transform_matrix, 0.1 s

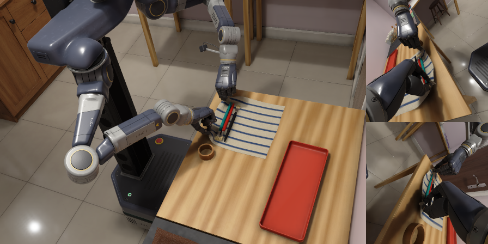R 393 -102 38, 38 -1 -92, 11 99 3, 0, tips 15 39 123, 17 55 124, 7 44 66, -10 42 59, -21 40 54. L 399 75 38, 7 0 -100, -6 100 -1, 0, tips 15 -39 124, 16 -54 124, 7 -45 63, -10 -43 56, -22 -42 51. Base. Camera 781 -857 1027, -37 57 -73, 91 38 -16
right matrix: -0.918 0.105 0.381 0.393 0.111 0.994 -0.009 -0.102 -0.380 0.034 -0.924 0.038; gripper: 0.000; thumb: 0.015 0.039 0.123; index: 0.017 0.055 0.124; middle: 0.007 0.044 0.066; ring: -0.010 0.042 0.059; little: -0.021 0.040 0.054
left matrix: -0.996 -0.060 0.068 0.399 -0.061 0.998 -0.003 0.075 -0.068 -0.008 -0.998 0.038; gripper: 0.000; thumb: 0.015 -0.039 0.124; index: 0.016 -0.054 0.124; middle: 0.007 -0.045 0.063; ring: -0.010 -0.043 0.056; little: -0.022 -0.042 0.051
base: 0.000 0.000 0.000

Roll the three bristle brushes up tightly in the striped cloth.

right matrix: -0.918 0.106 0.382 0.393 0.111 0.994 -0.009 -0.102 -0.381 0.034 -0.924 0.038; thumb: 0.016 0.040 0.123; index: 0.017 0.054 0.124; ring: -0.010 0.041 0.059
left matrix: -0.996 -0.060 0.068 0.399 -0.061 0.998 -0.003 0.075 -0.068 -0.007 -0.998 0.038; thumb: 0.016 -0.047 0.121; index: 0.017 -0.046 0.121; ring: -0.011 -0.042 0.056; little: -0.021 -0.041 0.051
